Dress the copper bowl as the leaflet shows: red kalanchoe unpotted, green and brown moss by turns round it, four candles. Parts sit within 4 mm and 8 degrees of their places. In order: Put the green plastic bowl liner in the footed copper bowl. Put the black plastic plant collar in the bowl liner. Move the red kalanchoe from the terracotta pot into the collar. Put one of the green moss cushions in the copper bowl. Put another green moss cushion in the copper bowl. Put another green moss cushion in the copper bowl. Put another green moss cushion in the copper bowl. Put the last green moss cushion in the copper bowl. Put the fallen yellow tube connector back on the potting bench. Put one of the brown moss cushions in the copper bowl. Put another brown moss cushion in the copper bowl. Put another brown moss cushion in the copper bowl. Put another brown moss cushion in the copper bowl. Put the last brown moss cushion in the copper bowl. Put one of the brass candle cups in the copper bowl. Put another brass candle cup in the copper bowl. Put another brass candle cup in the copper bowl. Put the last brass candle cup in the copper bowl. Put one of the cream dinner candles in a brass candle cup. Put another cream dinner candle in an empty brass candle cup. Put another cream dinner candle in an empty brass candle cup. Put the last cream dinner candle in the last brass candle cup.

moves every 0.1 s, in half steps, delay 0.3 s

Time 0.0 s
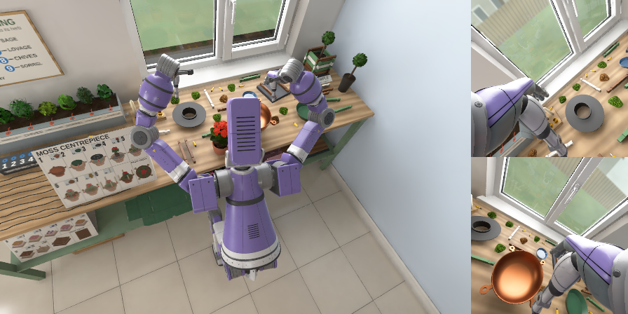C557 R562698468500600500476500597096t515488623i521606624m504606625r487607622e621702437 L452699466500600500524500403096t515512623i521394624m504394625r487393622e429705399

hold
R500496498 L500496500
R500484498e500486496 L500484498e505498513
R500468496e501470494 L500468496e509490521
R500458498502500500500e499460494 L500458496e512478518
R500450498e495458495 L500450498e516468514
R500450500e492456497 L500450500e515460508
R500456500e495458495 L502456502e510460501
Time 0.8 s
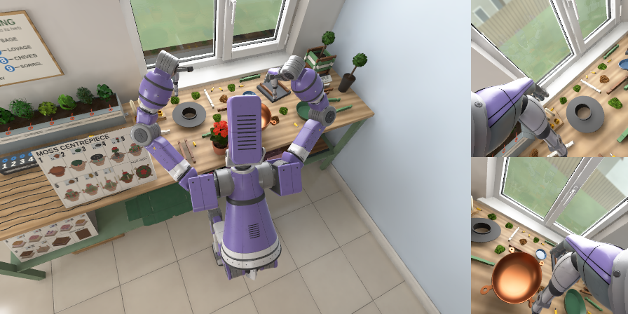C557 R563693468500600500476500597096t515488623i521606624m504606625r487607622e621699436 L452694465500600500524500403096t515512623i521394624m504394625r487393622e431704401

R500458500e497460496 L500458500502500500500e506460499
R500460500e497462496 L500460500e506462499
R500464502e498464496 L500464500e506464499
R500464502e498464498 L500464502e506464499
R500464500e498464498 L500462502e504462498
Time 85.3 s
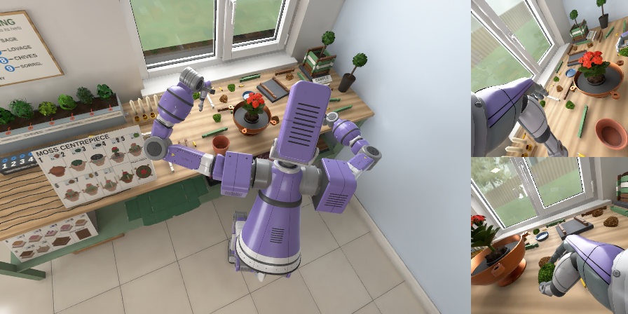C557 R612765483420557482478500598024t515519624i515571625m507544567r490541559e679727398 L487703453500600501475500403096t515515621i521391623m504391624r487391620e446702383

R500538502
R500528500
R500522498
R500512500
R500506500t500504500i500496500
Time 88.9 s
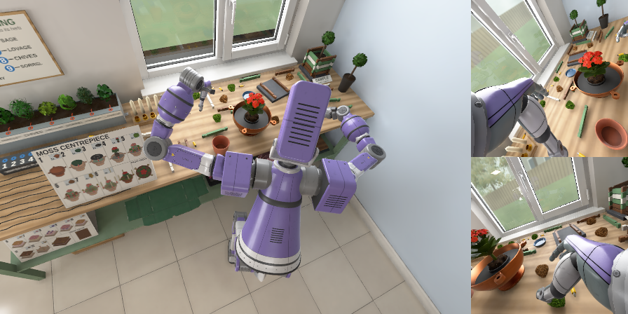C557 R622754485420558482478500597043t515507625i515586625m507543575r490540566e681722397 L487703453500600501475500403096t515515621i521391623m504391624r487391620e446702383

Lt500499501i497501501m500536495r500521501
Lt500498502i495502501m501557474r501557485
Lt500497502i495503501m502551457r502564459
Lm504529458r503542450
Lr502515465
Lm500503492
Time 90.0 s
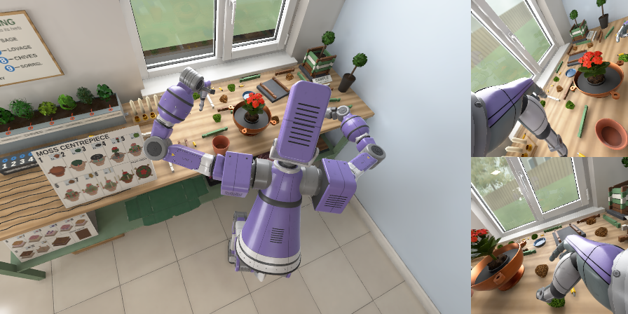C557 R622754485420557482478500597043t515507625i515586625m507543575r490540566e681722397 L487703453500600501475500403072t515512623i515394624m506456576r490460570e446702383

R555436436505506468500
R559432435504506466500
R555434436503504467500
R557432436502504465500
R557432436502504465500
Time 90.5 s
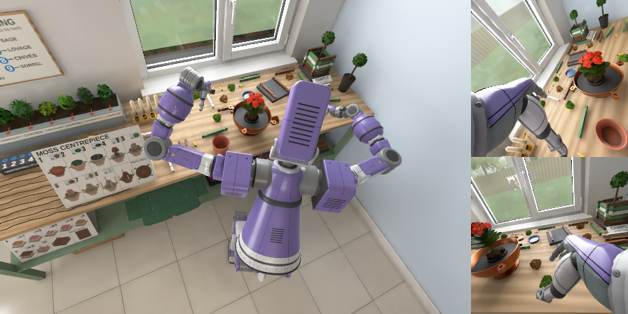C557 R633743473433574487482501598043t515507625i515586625m507543575r490540566e689712384 L487703453500600501475500403072t515512623i515394624m506456575r490460566e446702383

R557432436504506464500
R555434436504504466500
R557434436503504467500
R556434434502506465500
R553436436502504465500
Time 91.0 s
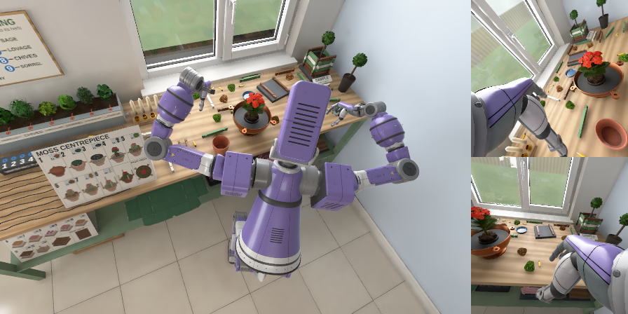C557 R650726456460591494489502599043t515507625i515586625m507543575r490540566e694704367 L487703453500600501475500403072t515512623i515394624m506456575r490460566e446702383

R553436438503504467500
R546448448501504471500
R532462462501502477500
R516480480
hold
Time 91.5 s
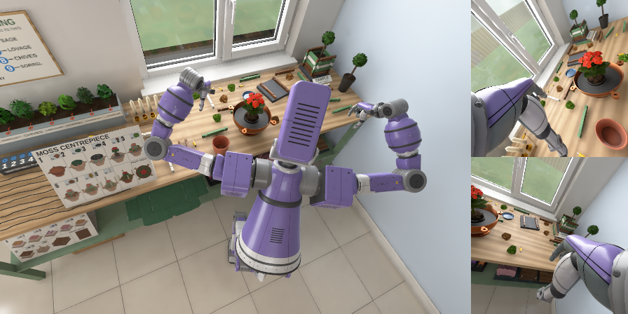C557 R666709439490599499495500600043t515507625i515586625m507543575r490540566e695702357 L487703453500600501475500403072t515512623i515394624m506456575r490460566e446702383

hold
hold
B504502500
B515509500
B528517500
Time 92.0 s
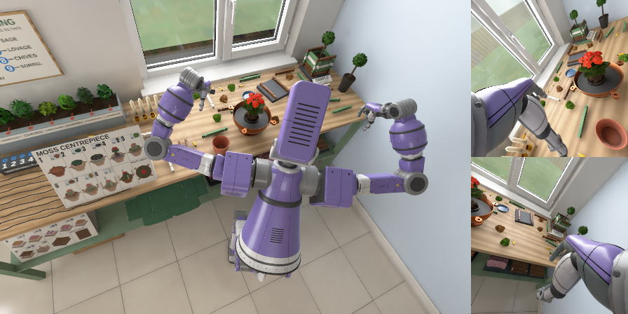C557 R671704434500600500496500600043t515507625i515586625m507543575r490540566e695701356 L487703453500600501475500403072t515512623i515394624m506456575r490460566e446702383

B539523500
B545526500
B545526500
B538522500
B527516500
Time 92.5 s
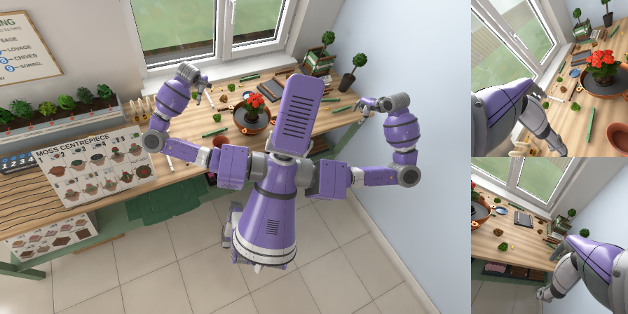C557 R666704445500600500496500600043t515507625i515586625m507543575r490540566e690701367 L482703464499600501475501403072t515512623i515394624m506456575r490460566e441702394

B514509500
hold
hold
hold
hold
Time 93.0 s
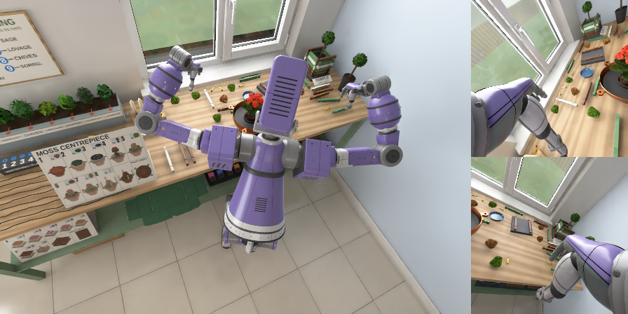C557 R657704465500600500495500600043t515507625i515586625m507543575r490540566e682701386 L473704484500600500475500403072t515512623i515394624m506456575r490460566e432702413

hold
hold
hold
L492524520500492498500t500497501i500504501
L483550543501484494500t500491501i500509502
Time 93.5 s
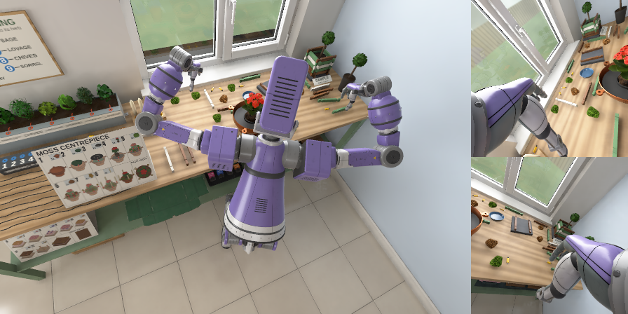C557 R657704464500600500495500600043t515507625i515586625m507543575r490540566e682701386 L473704483500600501475500403072t515512623i515394624m506456575r490460566e432702413

L478568556502478491500t500489501i500511501
L477574561502474491500t500488500i500513500
L476578565502474491500t500489500i500512500
L476576565502474491500t500488500i500513500
L477580567502472491500t500496500i500504500
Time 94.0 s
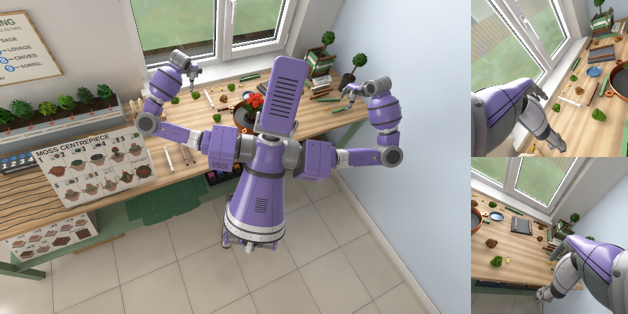C557 R657704464500600500495500600043t515507625i515586625m507543575r490540566e682701386 L471712491503600501485501401059t516504625i515403625m506456575r490460566e432704412

L476578565502474491500t500490500i500510500m500500498r500500498
L476580565502474491500t500497500i500503500m500500499r500499500
L476580565502474491500t500496500m500500501r500500501
L477578567504472491500t500496500i500504500m500500501r500500501
L477578567504472491500t500499500i500499500
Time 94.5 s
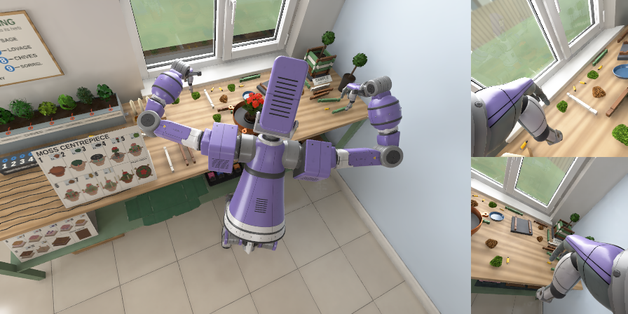C557 R657704464500600500496500600043t515507625i515586625m507543575r490540566e682701386 L464733508511599503510502400038t516491624i515418625m506456574r490460566e433706416

L478578565502474491500e518512543
L478574563502476491500
L481558552503478493500
L486548538503482495500
L493526522
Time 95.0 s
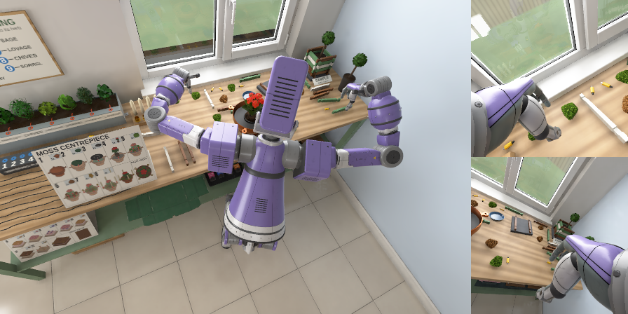C557 R657704464500600500496500600043t515507625i515586625m507543575r490540566e682702386 L458755526519598507534500406032t516486625i515421625m506456574r490460566e437711426

hold
hold
hold
L517516510500498500500
L536534521500496500500
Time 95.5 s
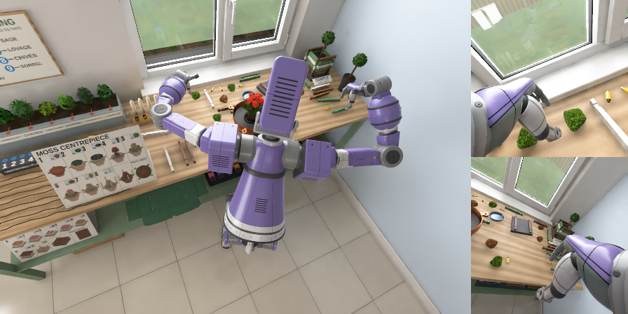C557 R657704464500600500495500600043t515507625i515586625m507543575r490540566e682702386 L455765535522597511545500411033t516486624i515420625m506456574r490460566e441714433

L545548525500496500500
L542554523500496500500
L533552517
L516542509
L507524503
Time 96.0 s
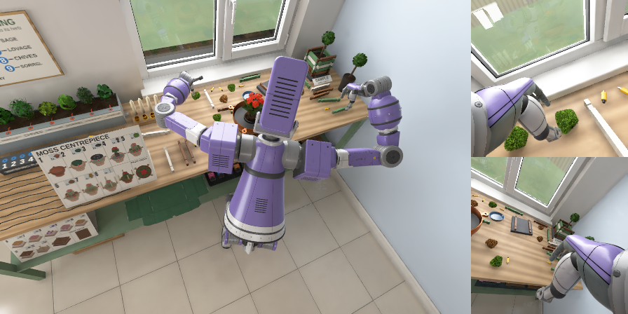C557 R657704464500600500496500600043t515507625i515586625m507543575r490540566e682702386 L461771538521597512547500412033t516486624i515420625m506456574r490460566e444716438

hold
L500500500
hold
Lt500497500i500503500
Lt500495500i500505500
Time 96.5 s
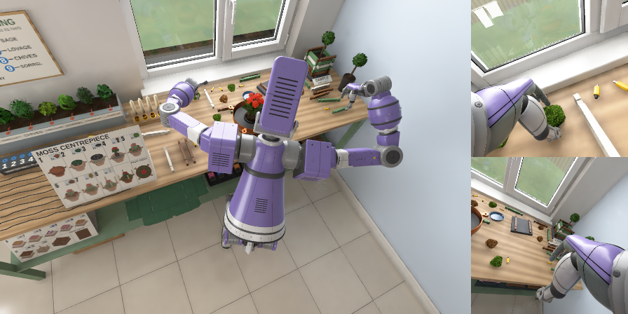C557 R657704464500600500495500600043t515507625i515586625m507543575r490540566e682702386 L465780541521597512548500412033t516486624i515420625m506456574r490460566e447720441

hold
Lt500496500i500505500
Lt500496500i500505500
Lt499496500
Lt499497499i500503499r500500499
Lt500495499i501505499m500500497r500500497
hold
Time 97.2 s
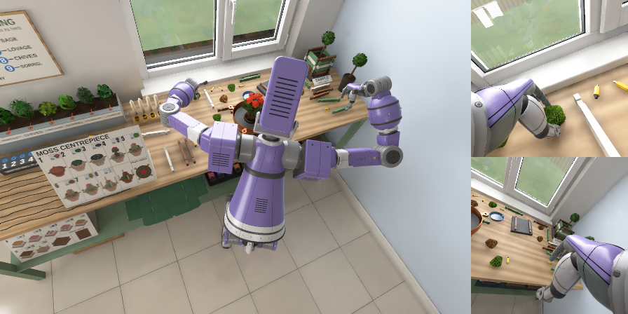C557 R657704464500600500495500600043t515507625i515586625m507543575r490540566e682702386 L465780541521597512548500412025t516481625i515426626m506456574r490460566e447720441

Lt501494499i500506499m500500497r500500497
Lm500500497r500500497
Lm500500497
Lm500500497r500499497
L500494500
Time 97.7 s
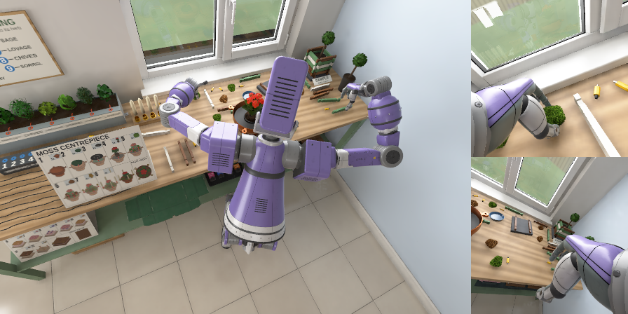C557 R657704464500600500495500600043t515507625i515586625m507543575r490540566e682702386 L465780541521597512548500412023t515480624i515427625m506456571r490460563e447720441

L500466500m500500498
L501436498
L515424486500506500500
L533430472498512500500
L553446455498518500500e480472474
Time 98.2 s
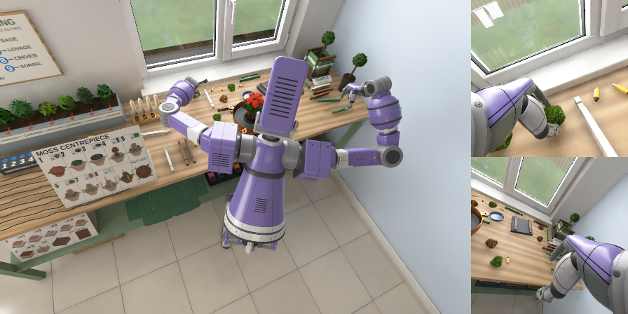C557 R657704464500600500495500600043t515507625i515586625m507543575r490540566e682702386 L465775541521597512548501412022t516479624i515428625m506456567r490459559e446719441

L568460441500524498500e479476472
L575470435500526498500e481488470
L579470432498528500500
L579472432498528500500
L577472435500526498500
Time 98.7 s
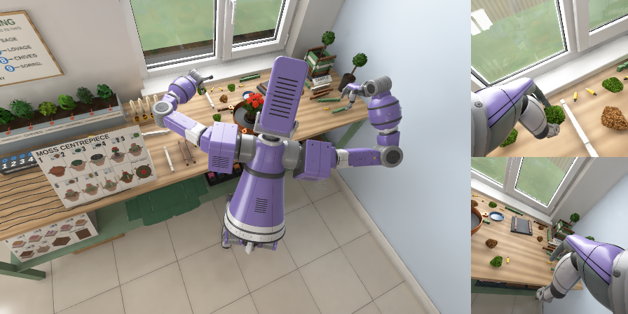C557 R657704464500600500495500600043t515507625i515586625m507543575r490540566e682702386 L478760530523597509534501406021t516479624i515428625m506456567r490459559e442713435

L579470432498528499500
L577470433498528499500
L579470432498528499500
L579470434500528498500
L581470434500528500500
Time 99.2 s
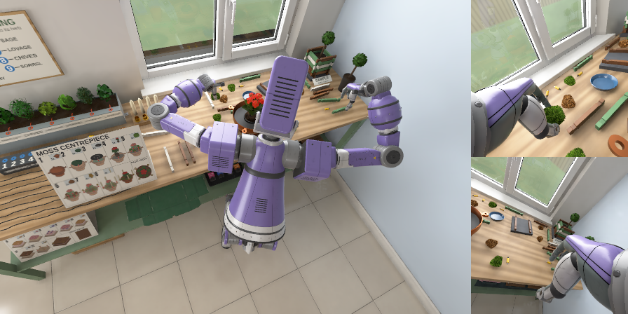C557 R657704464500600500496500600043t515507625i515586625m507543575r490540566e682701386 L499752511524597503509500400021t516479624i515429625m506456567r490459559e439711430

L576472437498526500500e511486520
L562478447498522499500
L550482460500518498500
L526490478
L507496494498502500500
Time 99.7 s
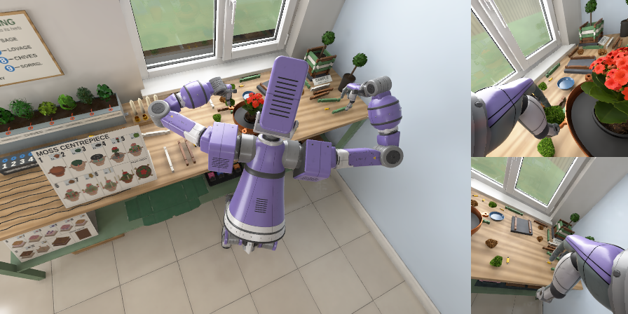C557 R657704464500600500496500600043t515507625i515586625m507543575r490540566e682701386 L520744493523597497485500401021t516479624i515429625m506456567r490459559e440709432

Lt500495500i501504500r500499499
hold
L504504499
L521520495t499495499i500506499
L537536493
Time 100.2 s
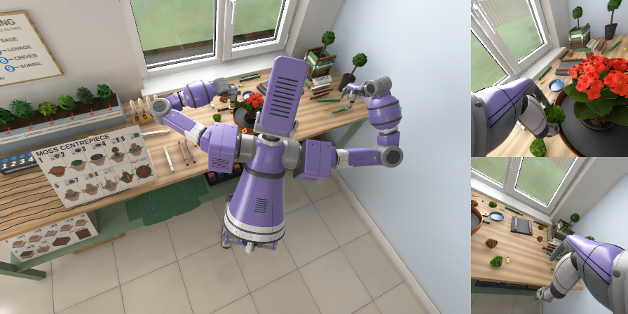C557 R657704464500600500495500600043t515507625i515586625m507543575r490540566e682701386 L525742489523597495479500402021t516478624i515429625m506456567r490458559e441708434

L536546494
L528548496
L516540496501502498500t501494499
L505528497
L500524498500500500500
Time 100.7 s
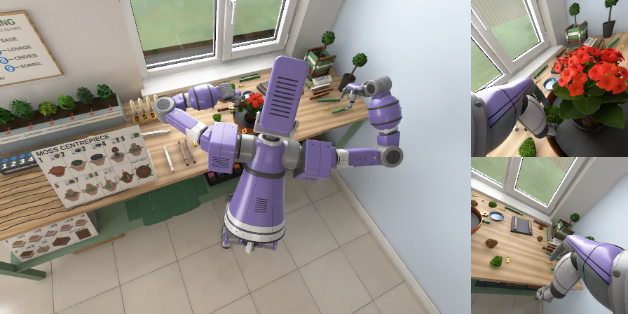C557 R657704464500600500496500600043t515507625i515586625m507543575r490540566e682701386 L532750488523597495479499402020t515478624i515429625m506456567r490458558e444710439

L500520500
L500512502
L500504500
hold
hold
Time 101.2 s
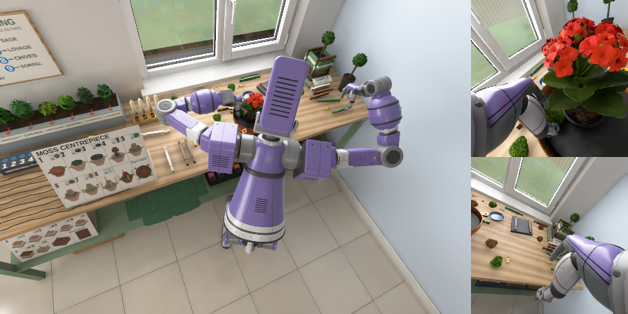C557 R657704464500600500495500600043t515507625i515586625m507543575r490540566e682701386 L533757488524597495479500402020t515478624i515429625m506456567r490458558e445714440

L500500500t501496500i501504500
Lt500499500i500501500
Lt500501500i500499500
Lt500501500i500499500
Lt500502500i500498500
Lt500503500i500497500
Lt500506500i500494500m500500501r500500501
Lt500506500i500494500m500500504r500501504
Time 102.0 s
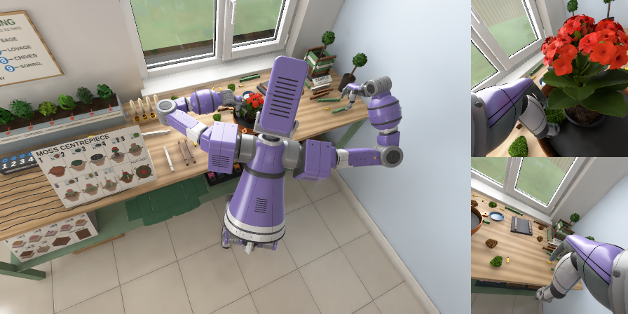C557 R657704464500600500495500600043t515507625i515586625m507543575r490540566e682701386 L533758488524597495479500402021t515479624i515428625m506456567r490458558e445714440

Lm500500506r500501505
Lm500500505r500501505
Li500499500m500500504r500501504
hold
hold
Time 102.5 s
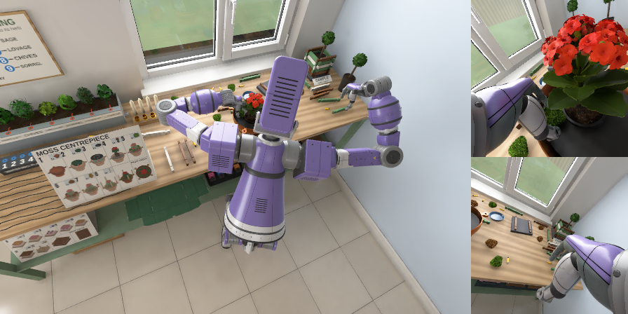C557 R657704464500600500495500600043t515507625i515586625m507543575r490540566e682701386 L533758488524597495479500402031t515485624i515421625m506457570r490459562e445714440

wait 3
L500496500
L498478500
L494456501e498476499
L482444504e491470490
L469442507
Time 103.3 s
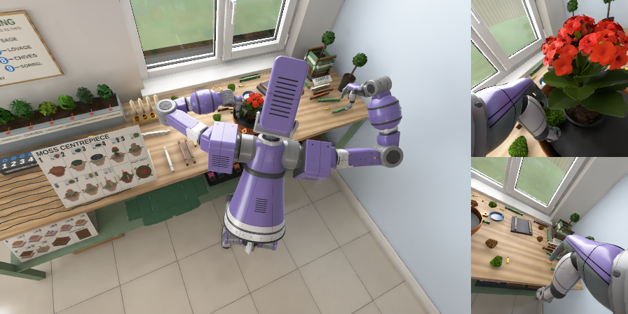C557 R657704464500600500495500600043t515507625i515586625m507543575r490540566e682701386 L533757488524597495479500402032t515486624i515420625m506457574r490460566e445714440

L467452508
L473470506
L484484504
hold
hold
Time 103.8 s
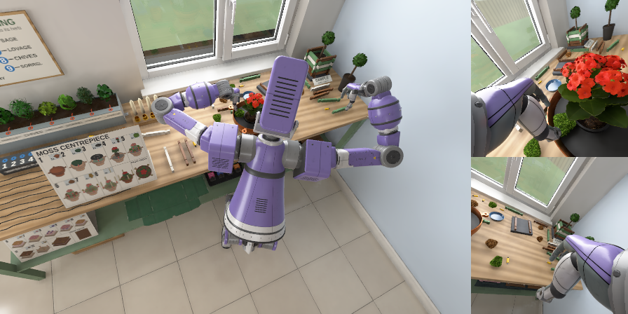C557 R657704464500600500495500600043t515507625i515586625m507543575r490540566e682701386 L528744489524597495479500402032t515486624i515420625m506457574r490460566e442708436

hold
L492508508500510500500
L483516514500522500500
L475522518500530500500
L472526521500536500500
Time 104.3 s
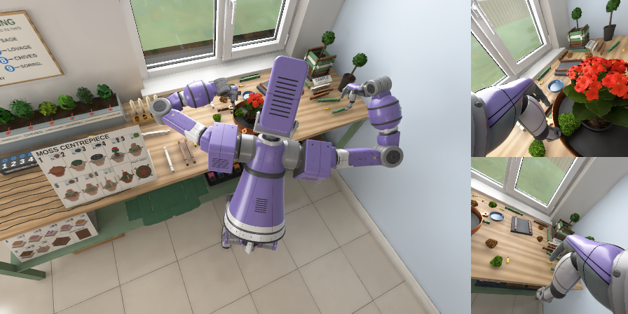C557 R657704464500600500496500600043t515507625i515586625m507543575r490540566e682701386 L526742490524597495477500403032t515486624i515420625m506457574r490460566e441708435

L472526521500536500500
L472526521500536500500
L472526521500534500500
L470524521500536500500
L472524521502536501500
